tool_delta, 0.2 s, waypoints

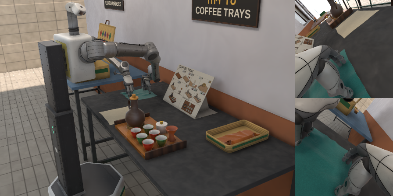R -36 806 2282, 0 100 3, -39 -3 92, 75, tips 11 5 134, 26 97 135, 7 97 136, -11 43 72. L -188 808 2221, 1 100 -2, -38 2 93, 75, tips 11 -6 134, 26 -97 135, 7 -97 135, -11 -44 71. Base. Camera 828, -1 36 93, 100 4 0

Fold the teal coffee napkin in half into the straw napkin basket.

R500496500500500500501t500500500i500500500m500500500r500500500 L501500500500500500499t500499500i500500500m500500500r500500500 B500501500
